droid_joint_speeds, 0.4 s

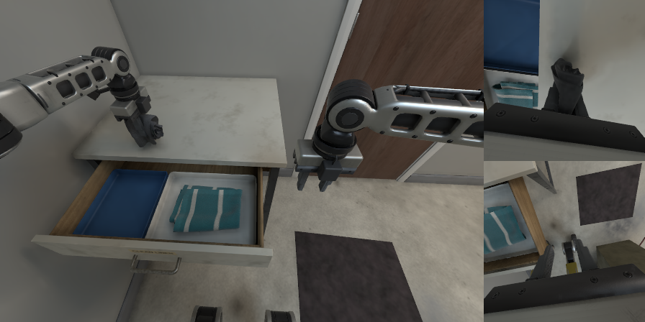R joints 86 44 -94 117 84 -85 74, 378 -144 217, 0 0 -100, -1 -100 0, 40. L joints 78 37 -80 50 81 -85 98, 583 339 191, 1 0 -100, 100 -9 1, 17. Torso joints 412. Base. Head 3 49. Camera 118 4 588, 66 3 -75, 5 -100 0

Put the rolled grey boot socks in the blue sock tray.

[0.00, 0.00, 0.00, 0.00, 0.00, 0.00, 0.00, 0.64, -0.18, 0.75, 0.08, 1.15, 0.01, -0.05, 0.51, 0.92, 0.000, 0.000, 0.000, 0.000, 0.00, 0.00]
